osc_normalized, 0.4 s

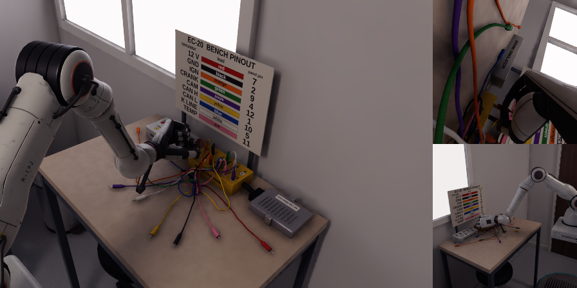R 807 229 76, 84 -47 -27, 48 88 -2, 0, tips 25 54 154, 26 79 156, 9 64 89, -14 61 79, -32 60 72. Base. Camera 66 -432 778, 65 51 -57, 65 -76 6

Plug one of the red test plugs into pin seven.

[0.003, -0.002, -0.008, 0.000, 0.000, 0.000, 1.00, 0.002, 0.029, -0.019, 0.010, -0.031, -0.022, 0.000, 0.000, 0.000, 0.000, 0.000, 0.000, 0.000, 0.000, 0.000, 0.000, 0.000, 0.000]
